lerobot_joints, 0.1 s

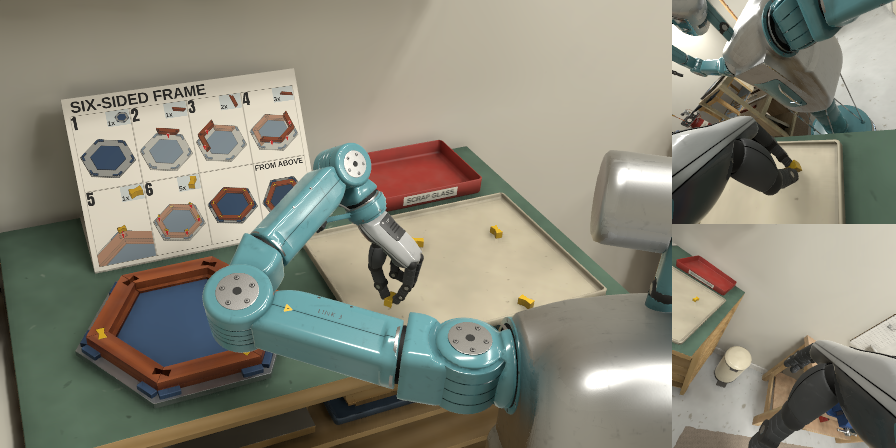R joints 166 68 -80 110 109 -115 47, 371 -333 300, 0 0 -100, 100 0 0, 96, tips 15 -12 123, 21 106 124, 4 106 125. L joints 112 77 -76 114 135 -98 -70, 383 304 66, 0 2 -100, 45 89 2, 0, tips 15 -37 124, 16 -55 125, 7 -44 65. Torso joints 144. Base. Camera -648 448 891, 83 -4 -56, -3 -100 3
{"right_j1.pos": 165.9, "right_j2.pos": 68.4, "right_j3.pos": -80.2, "right_j4.pos": 110.0, "right_j5.pos": 109.4, "right_j6.pos": -115.0, "right_j7.pos": 46.7, "right_grip.pos": 100, "right_thumb_x.pos": 15.0, "right_thumb_y.pos": -12.0, "right_thumb_z.pos": 123.1, "right_index_x.pos": 21.2, "right_index_y.pos": 105.6, "right_index_z.pos": 124.3, "right_middle_x.pos": 4.0, "right_middle_y.pos": 106.3, "right_middle_z.pos": 125.3, "left_j1.pos": 112.3, "left_j2.pos": 77.1, "left_j3.pos": -75.6, "left_j4.pos": 113.7, "left_j5.pos": 134.7, "left_j6.pos": -97.7, "left_j7.pos": -70.3, "left_grip.pos": 0, "left_thumb_x.pos": 15.4, "left_thumb_y.pos": -37.2, "left_thumb_z.pos": 123.6, "left_index_x.pos": 16.5, "left_index_y.pos": -55.2, "left_index_z.pos": 125.0, "left_middle_x.pos": 6.6, "left_middle_y.pos": -44.1, "left_middle_z.pos": 64.7, "t1.pos": 143.7, "forward.pos": 0.0, "left.pos": 0.0, "turn_left.pos": 0.0}

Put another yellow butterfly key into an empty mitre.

{"right_j1.pos": 165.9, "right_j2.pos": 68.3, "right_j3.pos": -80.2, "right_j4.pos": 110.0, "right_j5.pos": 109.4, "right_j6.pos": -115.0, "right_j7.pos": 46.7, "right_grip.pos": 100, "right_thumb_x.pos": 15.0, "right_thumb_y.pos": -12.0, "right_thumb_z.pos": 123.1, "right_index_x.pos": 21.2, "right_index_y.pos": 105.6, "right_index_z.pos": 124.3, "right_middle_x.pos": 4.0, "right_middle_y.pos": 106.3, "right_middle_z.pos": 125.3, "left_j1.pos": 111.9, "left_j2.pos": 81.3, "left_j3.pos": -74.9, "left_j4.pos": 109.9, "left_j5.pos": 132.5, "left_j6.pos": -99.3, "left_j7.pos": -68.9, "left_grip.pos": 0, "left_thumb_x.pos": 16.3, "left_thumb_y.pos": -46.4, "left_thumb_z.pos": 120.5, "left_index_x.pos": 18.1, "left_index_y.pos": -45.5, "left_index_z.pos": 121.2, "left_middle_x.pos": 6.6, "left_middle_y.pos": -44.5, "left_middle_z.pos": 63.1, "t1.pos": 143.7, "forward.pos": -0.2, "left.pos": 0.2, "turn_left.pos": 0.0}
